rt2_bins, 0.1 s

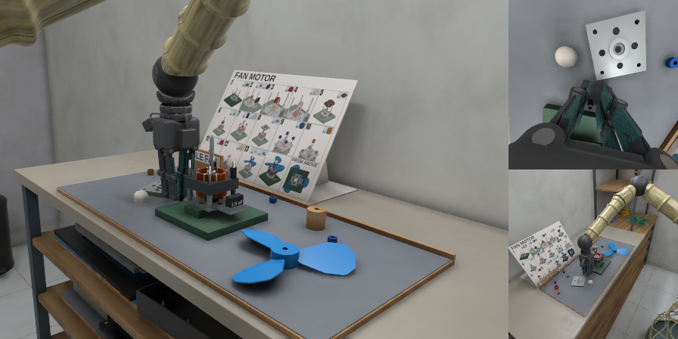R 746 -44 42, 0 0 -100, 96 -30 0, 21. Camera 52 -647 326, 83 50 -26, 52 -85 3

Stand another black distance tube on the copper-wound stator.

0 128 128 128 128 128 128 237
